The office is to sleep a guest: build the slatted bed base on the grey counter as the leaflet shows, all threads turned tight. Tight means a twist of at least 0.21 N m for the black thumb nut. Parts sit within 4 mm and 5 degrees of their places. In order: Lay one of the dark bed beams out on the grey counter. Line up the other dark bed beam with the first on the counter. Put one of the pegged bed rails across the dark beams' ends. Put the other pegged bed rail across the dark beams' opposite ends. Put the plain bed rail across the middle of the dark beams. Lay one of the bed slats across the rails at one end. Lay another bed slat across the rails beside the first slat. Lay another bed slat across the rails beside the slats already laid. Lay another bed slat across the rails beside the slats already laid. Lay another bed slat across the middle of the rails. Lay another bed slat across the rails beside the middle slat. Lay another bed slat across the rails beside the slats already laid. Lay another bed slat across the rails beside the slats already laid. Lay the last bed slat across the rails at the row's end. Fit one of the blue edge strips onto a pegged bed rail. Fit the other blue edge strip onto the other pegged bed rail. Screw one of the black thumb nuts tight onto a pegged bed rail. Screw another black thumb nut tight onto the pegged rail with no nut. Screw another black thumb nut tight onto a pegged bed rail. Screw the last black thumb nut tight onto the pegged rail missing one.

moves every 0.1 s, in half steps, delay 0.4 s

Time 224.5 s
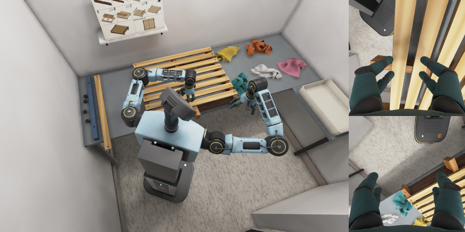C562 R607730392500600500405500530112t519434631i519566631m481566631r481434631e625704323 L525763432499600500454500589054t518535631i519465631m481465631r481535631e452715435

L352508509498464502500
L354512509498464502500
L354516509498464502500e369502420
L353518507500466502500
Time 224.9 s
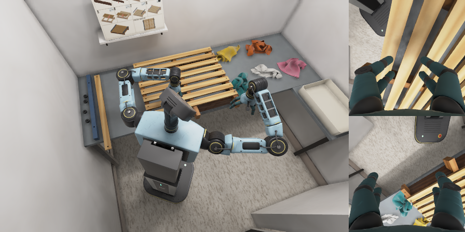C562 R607730392500600500405500530112t519434631i519566631m481566631r481434631e625704323 L505761433499600500439500579054t518535631i519465631m481465631r481535631e429715433

L353522507500466502500
L355524505500466502500
L355528503500464502500
L355528503500464502500
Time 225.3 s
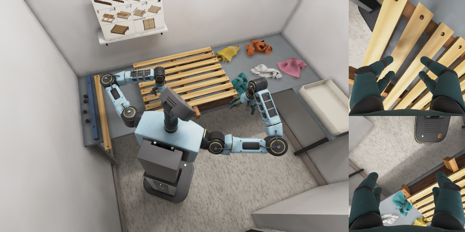C562 R607730392500600500405500530112t519434631i519566631m481566631r481434631e625704323 L479763435499600500423500563054t518535631i519465631m481465631r481535631e407716424

L355530501500464502500
L356532499500466500500
L358534494500466502500
L358534494500464502500e470494387
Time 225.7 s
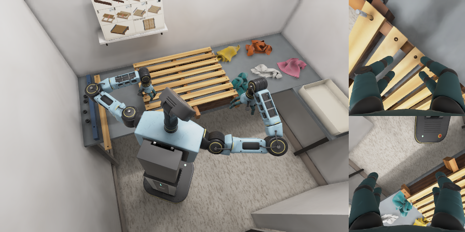C562 R607730392500600500405500530112t519434631i519566631m481566631r481434631e625704323 L459766436500600500413500550054t518535631i519465631m481465631r481535631e389716406

L359536492500464502500
L360538494500464500500
L361542492500464502500
L361542492500466502500
